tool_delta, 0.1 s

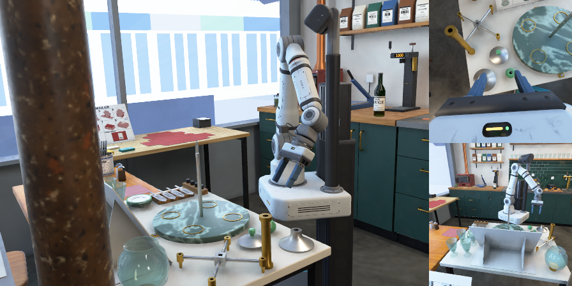R 200 373 1180, -51 82 -24, -43 0 90, 62. Base. Camera 557, -1 20 98, 100 5 0

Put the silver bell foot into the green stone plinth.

R471455534504513495500 B500500500
